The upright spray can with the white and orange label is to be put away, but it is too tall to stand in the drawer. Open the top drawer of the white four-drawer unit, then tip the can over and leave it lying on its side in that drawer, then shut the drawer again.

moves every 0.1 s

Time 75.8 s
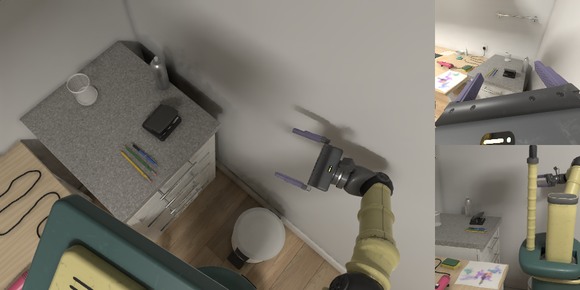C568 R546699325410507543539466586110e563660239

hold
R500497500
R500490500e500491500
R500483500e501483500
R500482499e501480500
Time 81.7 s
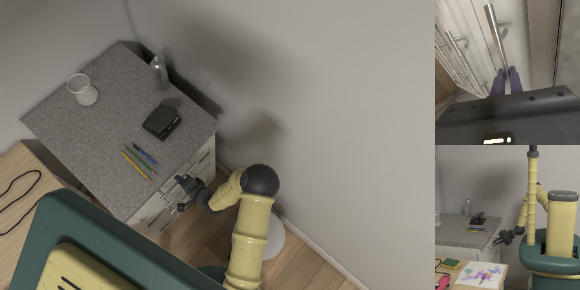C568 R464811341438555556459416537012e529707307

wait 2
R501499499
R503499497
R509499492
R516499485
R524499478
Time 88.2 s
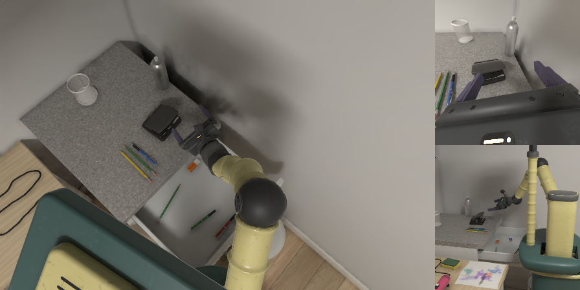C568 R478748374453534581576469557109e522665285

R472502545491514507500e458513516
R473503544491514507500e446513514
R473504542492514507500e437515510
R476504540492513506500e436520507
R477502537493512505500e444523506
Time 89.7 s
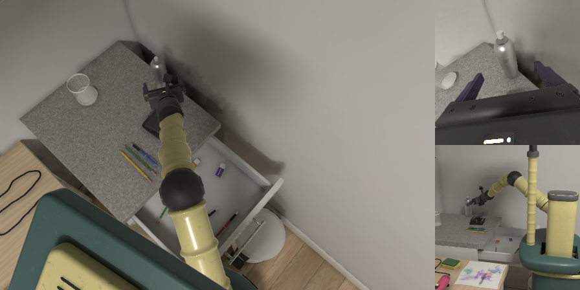C568 R454750412476547585596500527109e482683295

R496510518e497523511
R493514525500500500481e498534516
R491517529
R492517530500500500491
R493513526
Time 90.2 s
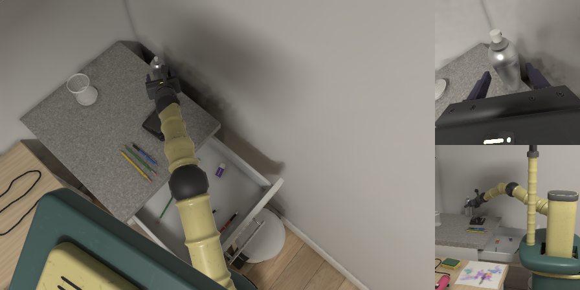C568 R450758426476548585596500527075e484702304

R495510520501500500497
R497506513e507535509
R499503508
R502500504
hold
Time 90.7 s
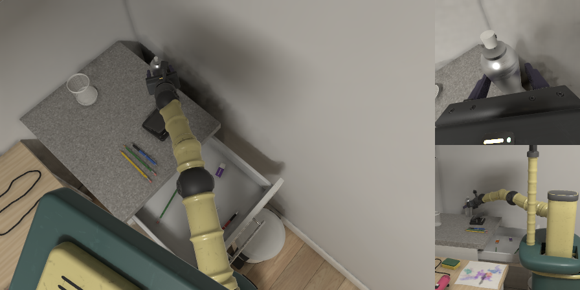C568 R449761432476547585596500527072e487718308

hold
R500500500500500500460
R500500500500500500460
R500499500500500500460
R500499500500500500460
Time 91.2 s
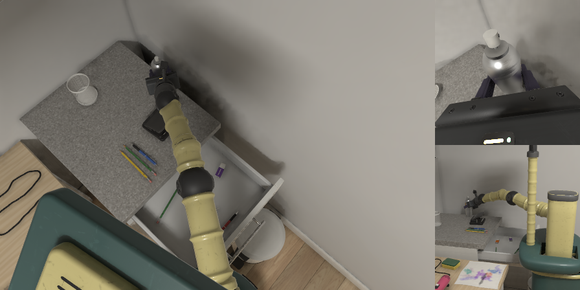C568 R449761432476547585596500527051e487718309

R500499500500500500490
R500499499500500500490
R500499499500500500490
hold
R500499500
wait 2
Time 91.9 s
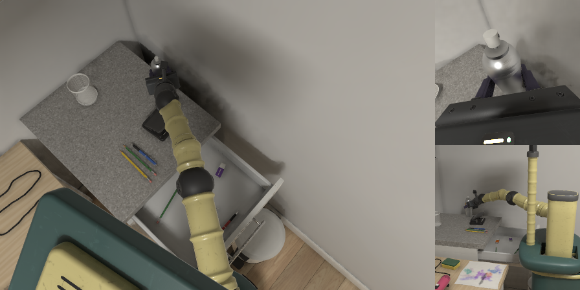C568 R449761432476547585596500527051e487718308

hold
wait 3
R501495499
R501490497500501501500
R506485491500503501500
R512484486500505502500
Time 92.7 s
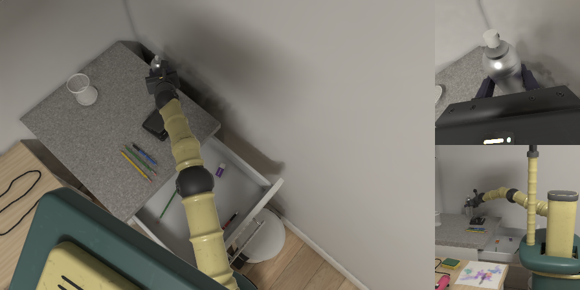C568 R450758430478547585597501525051e487711307

R519486483499507503500
R524490481498509504500
R526492480499510504500
R530493476499512505500
R535494472499515507500e465478475
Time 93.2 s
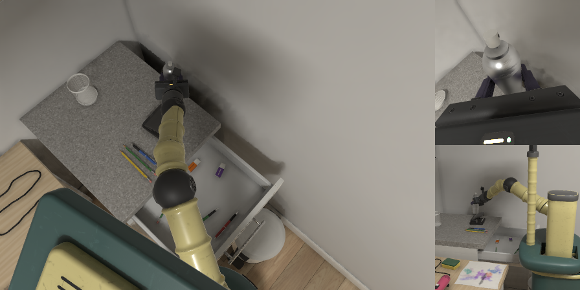C568 R463752419488547588599509509051e475691297

R538495470499517508500e465484475
R537496470499517509500e469489477
R536498470498516510500e475492481
R534500471498516510500e481493484
R531502471498515510500e485494486
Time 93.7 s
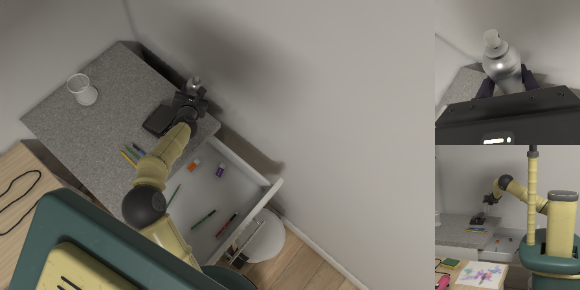C568 R484750403506548587594527478051e461684285

R529503471499515511500e488494487
R526503471498515512500e491493489
R524504472498514512500e494492490
R521505472498513512500e496492491
R519507472498513513500e499490491
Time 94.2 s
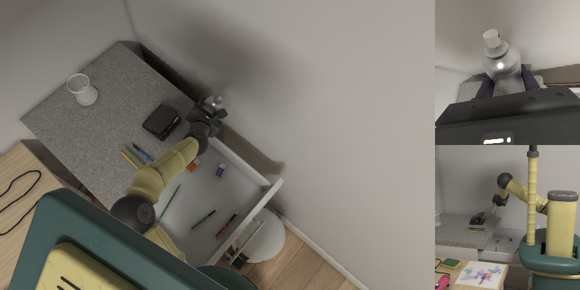C568 R498752387517553583576546454051e456680279

R516506472497512513500e503487492
R515506472497512514500e506485492
R513507472497512514500e511482493
R511508472497512514500
R509508473497511514500e514482495
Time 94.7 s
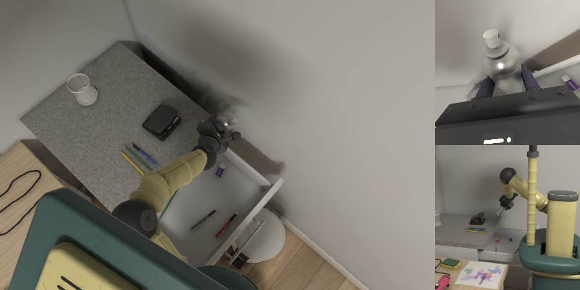C568 R505755374520561576553559439051e460671275

R507510474496511514500e514485496
R505511475496511515500
R505512475496510515500
R504513476496510515500
R501515477495510515500
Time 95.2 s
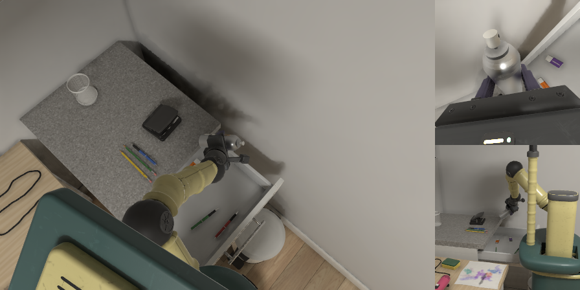C568 R509762358516572567518565426051e469663273

R499517479495510515500
R499517480495510515500
R498518481494509515500
R497520481494509515500
R496521483494509515500
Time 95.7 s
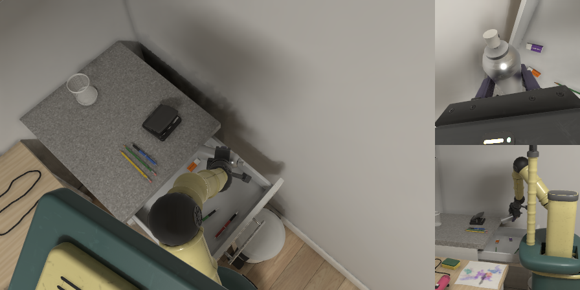C568 R508772348506582558486558420051e483659276

R494522484493509515500
R493522485493509516500
R492523486493508516500
R491524486493508515500
R490524487492509514500e538511515
